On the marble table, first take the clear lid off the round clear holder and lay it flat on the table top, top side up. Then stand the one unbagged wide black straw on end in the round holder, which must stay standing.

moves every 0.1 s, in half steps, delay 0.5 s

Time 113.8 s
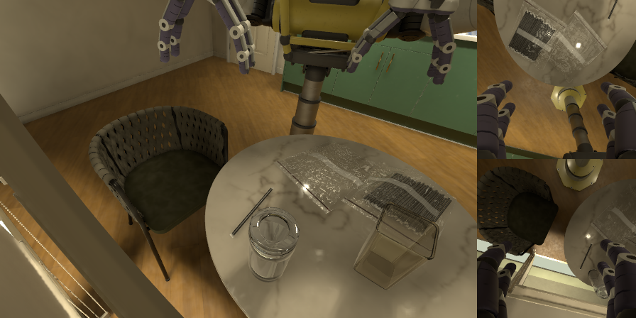C541 R483555421500600500595500470202t529383735i529616735m471616735r471384735e435491527 L622563431500600500405500530202t529617735i529383735m471383735r471617735e738496435

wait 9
R502502496498496500500t500501500i500499500m500499500r500501500
R512508477494478504500t500512500i500488500m500488500r500512500
R525516454489460511500
R534522437485446515500t500510499i500490499m500490499r500511499
R537522431483440517500t500506499i500490499m500490499r500510499
R535524431483440519500t500505500i500489500m500489500r500511500
R537524429483440521500t500506500i500488500m500488500r500512500
R537524429486440525500t500508500i500488500m500488500r500513500e530500468
R537524429486440527500t500508500i500488500m500488500r500512500e532498470
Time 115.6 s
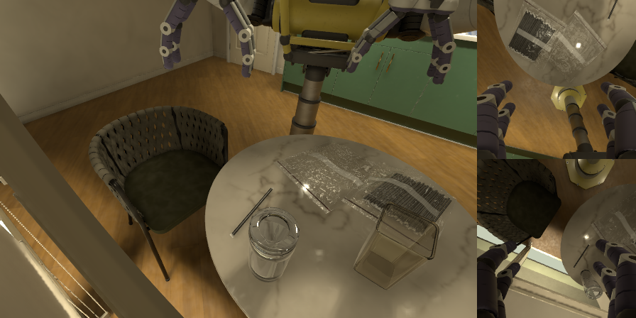C541 R487558413495600493600504495182t529396735i529603735m471603735r471397735e438493522 L622563431500600500405500530202t529617735i529383735m471383735r471617735e738496435

R537522431488442527500t500508500i500488500m500488500r500512500
R535522431488442529500t500509500i500495500m500495500r500505500
R535524429488444531500t500509500i500495500m500495500r500505500
R537526431490444533500t500510500i500496500m500496500
R535524431492446535500t500499500r500504500
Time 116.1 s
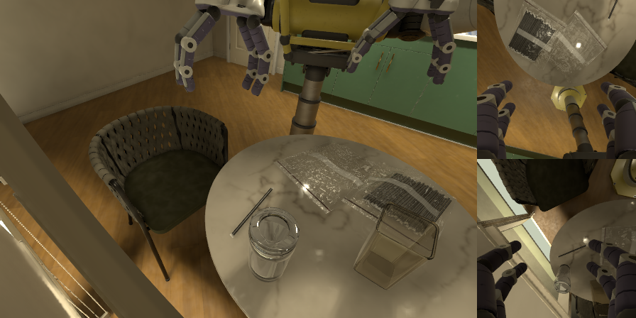C541 R496564394484596477585525547151t529408734i529585734m471584734r471416734e447494512 L622563431500600500405500530202t529617735i529383735m471383735r471617735e738496435

R537524429493446539500t500506501i500485500m500485500r500515500
R537524429493448539500t500504500i500499500m500499500r500501500
R535524431495450540500t500502500i500502500m500502500r500498500e548500469
R533524431497450542500t500502500i500507500m500507500r500493500
R535524429497452544500i500503500m500503500
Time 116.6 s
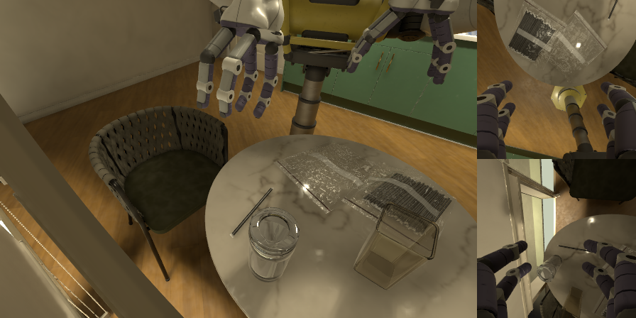C541 R505571375474588461540546579130t529420734i529576734m471576734r471424734e457497502 L622563431500600500405500530202t529617735i529383735m471383735r471617735e738496435

R537526429499452546500t500502500
R537526427499454548500
R537524431499456548500
R537526429502456552500
R537526427504458554500
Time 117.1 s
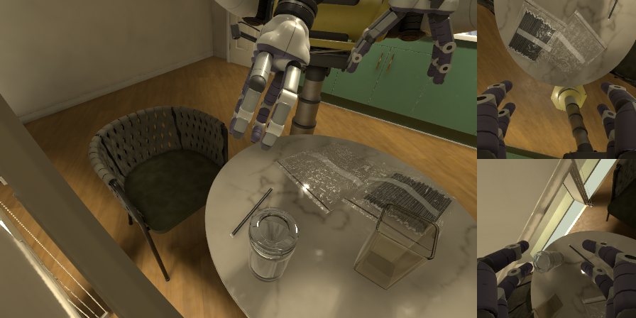C541 R514576356465577447483550585124t529425735i529574735m471574735r471426734e471498493 L622563431500600500405500530202t529617735i529383735m471383735r471617735e738496435

R535526431504462552500e578516468
R533522435502466550500
R530518444501472544500
R520512465500482528500
R505504488499492510500
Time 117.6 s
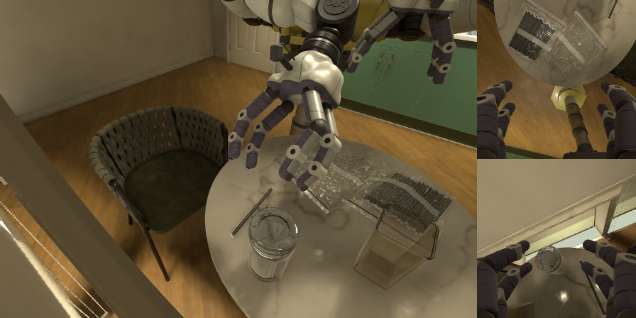C541 R523583336457562435432526569124t529425735i529575735m471575735r471425734e490503483 L622563431500600500405500530202t529617735i529383735m471383735r471617735e738496435

hold
hold
R493516488t500505500i500495500m500495500r500505500
R486534479t500503500i500496500m500496500r500504500
R482546473t500504500i500496500m500496500r500504500
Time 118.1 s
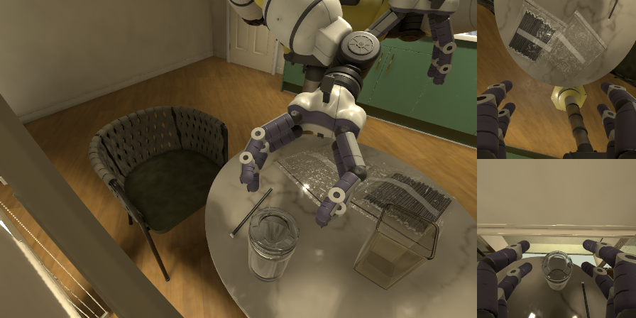C541 R528587324453550428416499554124t529425735i529575735m471575735r471425734e504507477 L622563431500600500405500530202t529617735i529383735m471383735r471617735e738496435

R484548475t500503500i500496500m500496500r500504500
R487544481t500504500i500495500m500495500r500505500
R493536488t500512500i500488500m500488500r500512500
R498520496t500512500i500489500m500489500r500511500
R500506500t500502500i500496500m500496500r500504500
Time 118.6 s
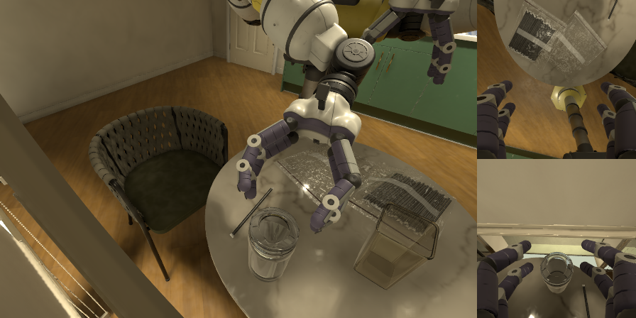C541 R526591322454551427416500554117t529429735i529571735m471571735r471429734e503510476 L622563431500600500405500530202t529617735i529383735m471383735r471617735e738496435

Rt500502499i500493499m500491499r500509499
Rt500506498i500489498m500486498r500514498
Ri500489498m500486498r500514498
Rt500504500
R500498500t500497502i500507502m500496501r500504501
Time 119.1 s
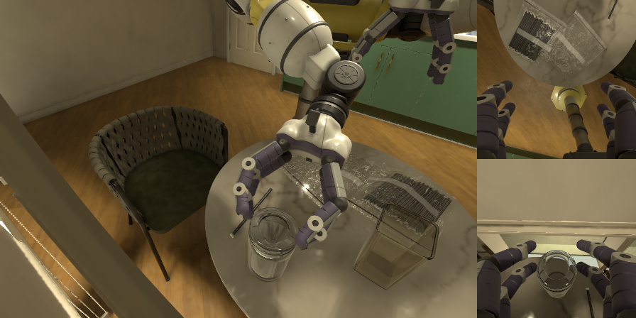C541 R524599318454550427416500554092t529441735i529559735m471562735r471438735e504518474 L622563431500600500405500530202t529617735i529383735m471383735r471617735e738496435

R500484500m500495500r500505500
R500466500m500494500r500506500
R500452500m500493500r500507500
R500452500m500492500r500508500
R500470498m500491500r500509500
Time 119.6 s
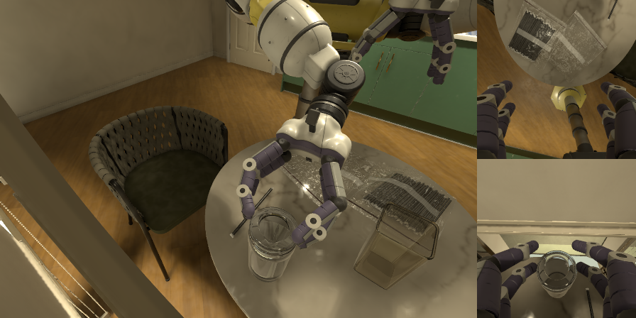C541 R524599318454550427416500554079t529446734i529550733m471561734r471439734e504517474 L622563431500600500405500530202t529617735i529383735m471383735r471617735e738496435

R500488498m500490499
Rr500510499
Rm500489498r500511499
Rm500488498
R502500504r500512498
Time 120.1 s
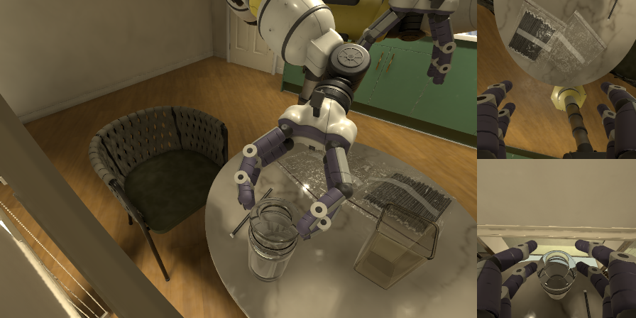C541 R524589318454550427416500554088t529443735i529556735m471561735r471439735e503513476 L622563431500600500405500530202t529617735i529383735m471383735r471617735e738496435

R515500519500496500500m500488498e493480509
R533500538500490500500m500487498r500513498e483464515
R550498561500484500500m500486498r500514498
R564500576502478500500
R568514579502476500500m500485498r500515498
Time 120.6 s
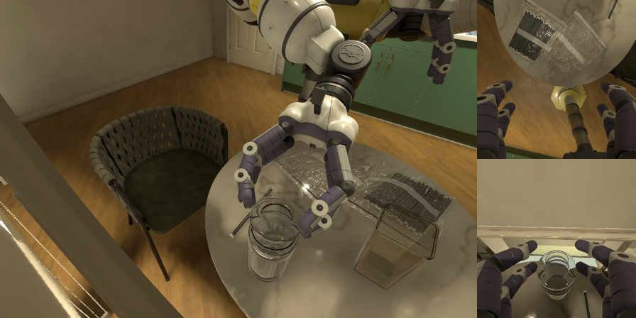C541 R524589318454550427416500554088t529443735i529556735m471560735r471440735e503513476 L622563431500600500405500530202t529617735i529383735m471383735r471617735e738496435

R566530578502478500500
R555560562502484500500m500484497r500516497e482500505
R541588543502488500500m500483497r500517497e493524492
R522608523e503548480
R509616509502498500500m500482497r500517497e506562475
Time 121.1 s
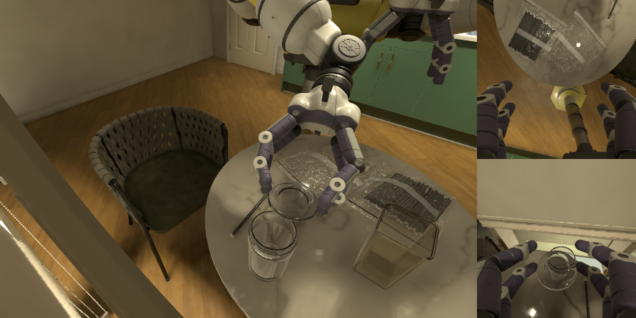C541 R538590334466549420408500539088t529443735i529556735m471560735r471440735e495502482 L622563431500600500405500530202t529617735i529383735m471383735r471617735e738497435

R502614504r500518497e508566475
R502604502502498500500m500481497e506566477
R500582500r500519497e505552484
R500562500m500480497r500520497e505540488
R500544502e503528492
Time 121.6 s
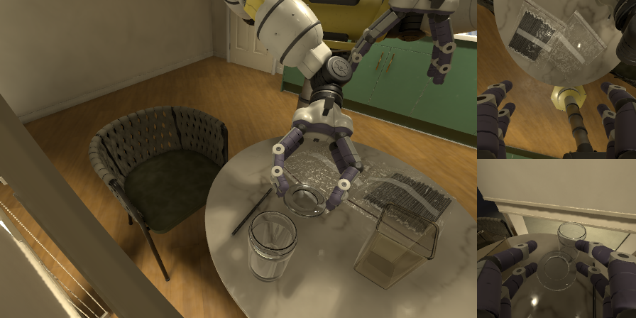C541 R547612344473549417405500531088t529443735i529556735m471560735r471440735e493509479 L622563431500600500405500530202t529617735i529383735m471383735r471617735e738496435

R500532502t500494500i500507500m500486498r500514498e502522494
R500516500t500489500i500512500m500492499r500507499e500510498
R500506500m500494499r500506499
Rm500495499r500504499
Rm500496499r500503499
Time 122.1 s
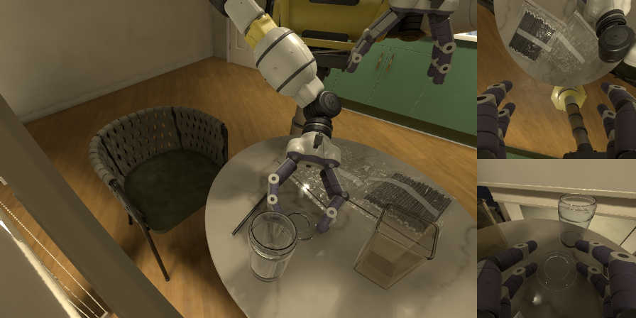C541 R547633344474550417405500530088t529443735i529556735m471560735r471440734e495523474 L622563431500600500405500530202t529617735i529383735m471383735r471617735e738496435

R500502500m500498499r500502499
Rm500499500r500501500
Rm500501500r500499500
Rm500502500r500498501
Rm500503500r500496501
Rm500503500r500495501
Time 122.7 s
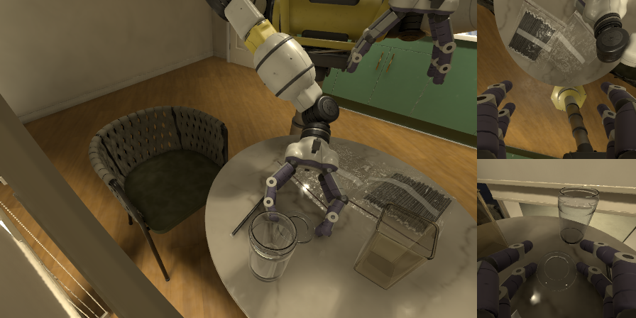C541 R547635344474550417405500530110t529432735i529568735m471561734r471439734e495524474 L622563431500600500405500530202t529617735i529383735m471383735r471617735e738496435

Rm500504501r500494501
R502502500500500500500m500504501r500493500
Rr500493500
Rm500503500r500495500
Rm500503500r500499500
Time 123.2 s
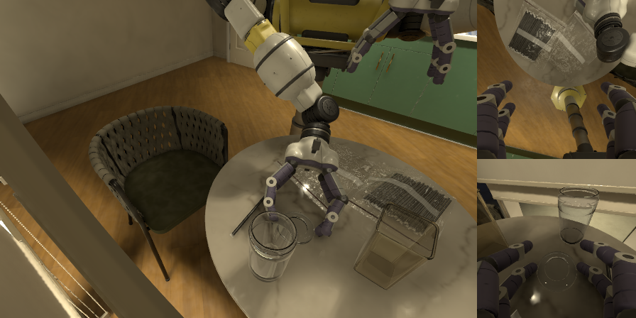C541 R547635344474550417405500530110t529432735i529568735m471563734r471438734e495524474 L622563431500600500405500530202t529617735i529383735m471383735r471617735e738496435

Rr500499500
Rm500503500
hold
hold
R498496500
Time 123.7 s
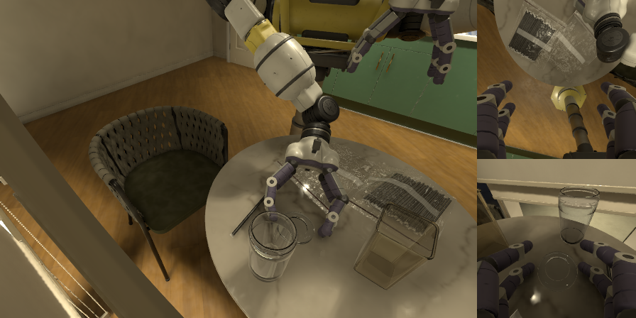C541 R547635344474550417405500530110t529432735i529568735m471568735r471432735e495524474 L622563431500600500405500530202t529617735i529383735m471383735r471617735e738496435

R498488500t500506500i500494500m500495500r500505500
R500476498t500512500i500488500m500488500r500512500
R500468500t500512500i500488500m500488500r500512500
R498466502502502500500t500512500i500488500m500488500r500512500
R495466508t500513491i500488494m500488497r500512496
R487474519506506498500t500513484i500488487m500488491r500512490e491470511
R478482532508510495500t500511481i500487478m500489485r500513481e485470513
R473492538510514493500t500511485i500489483m500488480r500512481e485476511
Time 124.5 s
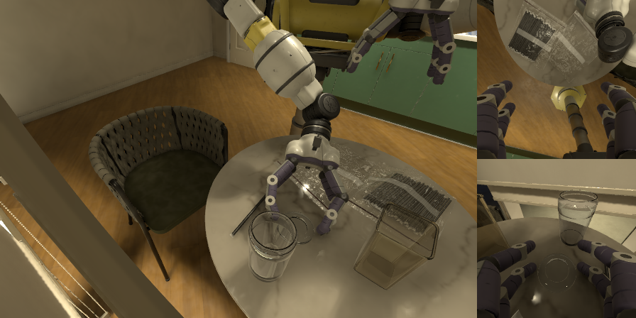C541 R547631344474550417405500530089t529443735i529558735m471559735r471441735e494521475 L622563431500600500405500530202t529617735i529383735m471383735r471617735e738496435

R469502540512516493500i500490491m500489486r500510488
R469504540512516495500t500504497i500497497m500491493r500503495
R469504540512514495500t500502499i500496499m500498498r500504499
R471504542512516495500t500502499m500497499
R471504542512516495500t500494505i500495499m500496499r500505499
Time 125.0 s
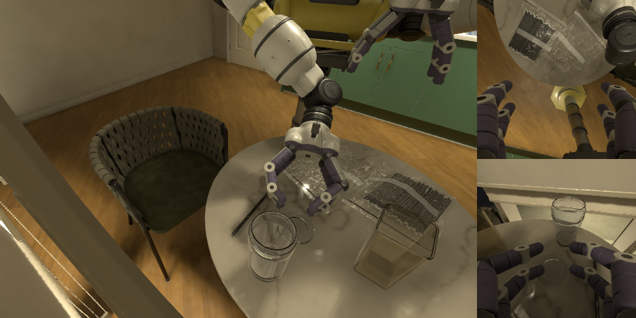C541 R543625350471555422407501536047t529464714i529536713m471539718r471463715e491514478 L622563431500600500405500530202t529617735i529383735m471383735r471617735e738496435

R471504542512516497500t500502500i500499500m500498500r500502500
R471504536512514497500e493486509
R474504534512514497500t500504497
R478502530510514497500
R482502525508512497500
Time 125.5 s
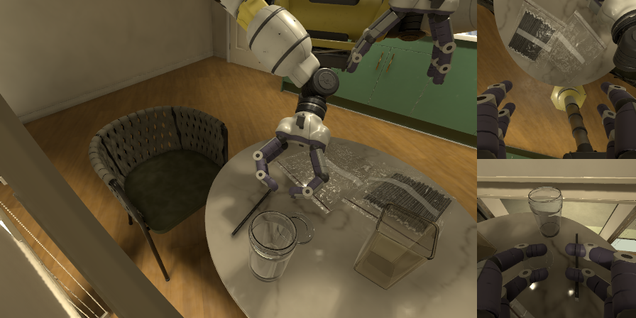C541 R535626362464563431412502548036t529468712i529529710m471530710r471470711e485511481 L622563431500600500405500530202t529617735i529383735m471383735r471617735e738496435

R485504519506508498500
R491502511504504500500
hold
hold
hold
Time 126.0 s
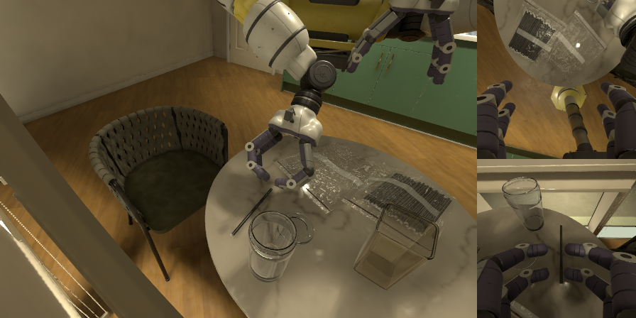C541 R529627370460569440417501556033t529470710i529529710m471529711r471471711e483509482 L622563431500600500405500530202t529617735i529383735m471383735r471617735e738497435

R500518500t500505500i500495500m500495500r500505500
R502534500
R502546500t500504500i500495500m500495500r500505500
R500544500t500503500i500495500m500495500r500505500
R500538502t500503500i500495500m500495500r500505500
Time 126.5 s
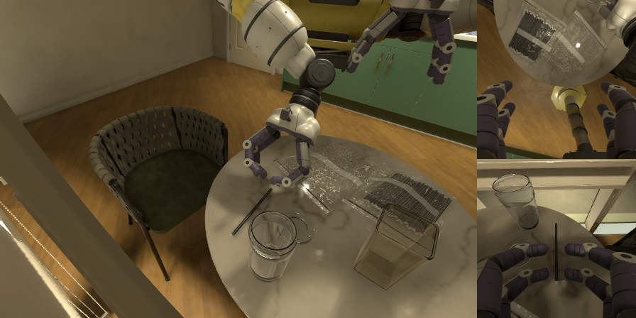C541 R528627372459571443419500558033t529470710i529529710m471529711r471471711e482509483 L622563431500600500405500530202t529617735i529383735m471383735r471617735e738497435

R500530502t500503500i500495500m500495500r500505500
R500516500t500504500i500495500m500495500r500505500
R500506500t500504500i500495500m500495500r500505500
Rt500504500i500495500m500495500r500505500
Rt500504500i500495500m500495500r500505500
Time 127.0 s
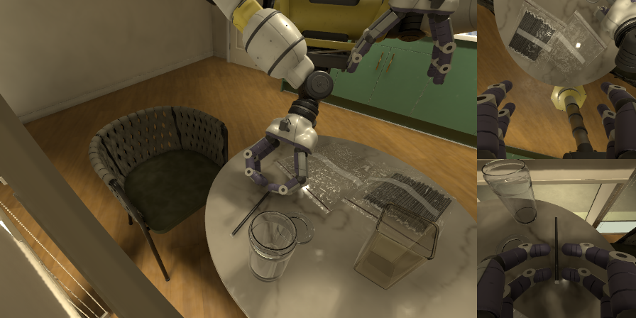C541 R528637372458571443419500559020t529477710i529522710m471522711r471478711e483514481 L622563431500600500405500530202t529617735i529383735m471383735r471617735e738497435

Rt500504500i500495500m500495500r500505500
Rt500504500i500495500m500499500r500501500
Rt500505500m500500499r500500499
Rt500505500
Rt500500499i500499499m500497499r500503499
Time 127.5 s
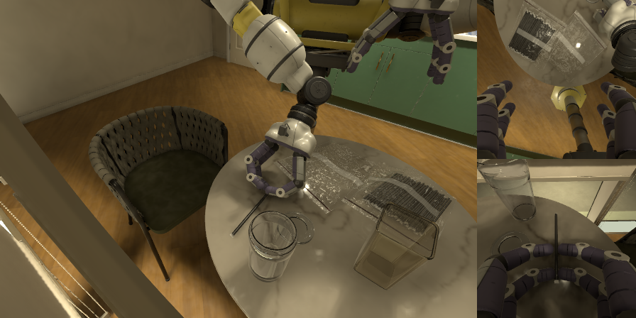C541 R528640372458571443419500559005t529483711i529514710m471514711r471486711e483517480 L622563431500600500405500530202t529617735i529383735m471383735r471617735e738497435

Rt500500498i500497498m500496498r500504498
R500498500
R500490500m500496498r500504498
R500480500e502482504
R500464500
R500454500
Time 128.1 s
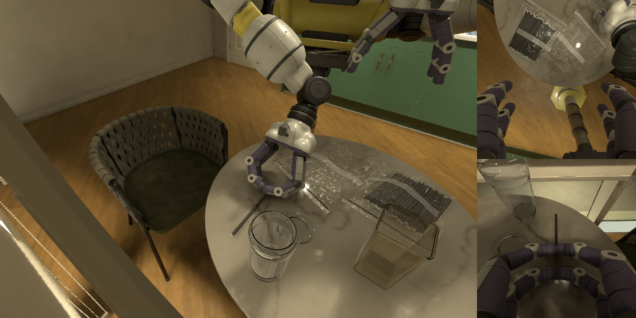C541 R528640372459571443419500559000t529487710i529510710m471514711r471486711e483517480 L622563431500600500405500530202t529617735i529383735m471383735r471617735e738497435

R500452500
R498458500
R500474500
R500490500
hold
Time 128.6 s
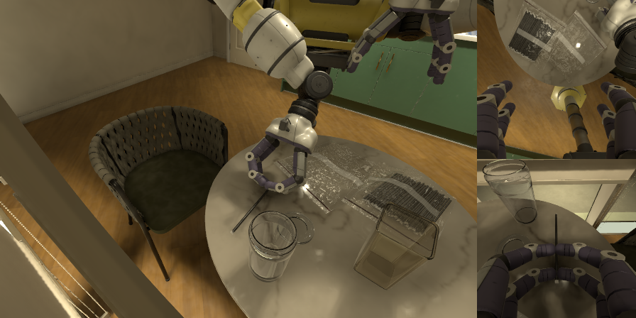C541 R528633372459571442419500558000t529487710i529510710m471513711r471487711e483512481 L622563431500600500405500530202t529617735i529383735m471383735r471617735e738496435

hold
hold
hold
R495474486495506488500
R490446471490512475500
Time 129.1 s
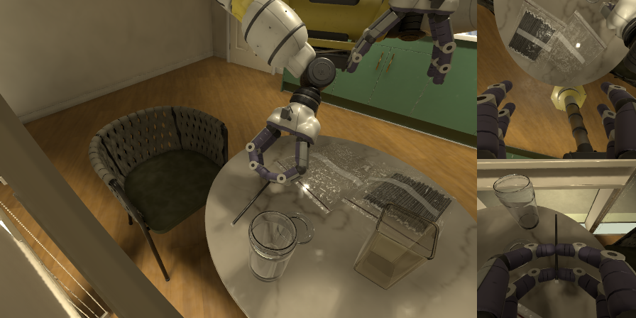C541 R528627372459571443419500558000t529487710i529510710m471513711r471487711e481509483 L622563431500600500405500530202t529617735i529383735m471383735r471617735e738496435

R483416457485518463500e440480534
R480404451483520455500e435482539
R480394445484522451500
R478396447486522451500
R478398447486522451500
R480394445486522449500e450504530
